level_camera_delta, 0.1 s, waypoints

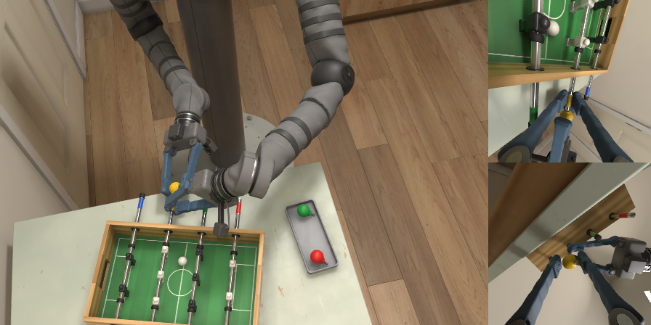R -215 1081 570, -9 0 -100, 89 -46 -8, 35. L -215 1078 523, -74 67 7, -67 -74 6, 9. Camera 1143, -5 86 50, 100 5 0

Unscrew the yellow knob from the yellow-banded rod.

R501500500494500435465 L500500500500500500491
